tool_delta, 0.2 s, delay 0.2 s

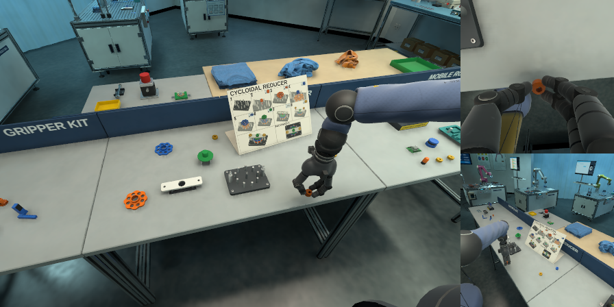R 292 680 497, -1 100 1, 100 1 6, 15, tips 0 -20 177, 15 17 178, -15 18 179. Base. Head -13 44. Camera 747, 0 70 72, 100 0 0

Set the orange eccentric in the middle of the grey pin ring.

R525455447500500554485t500509497i500495498m500491497 B500500500
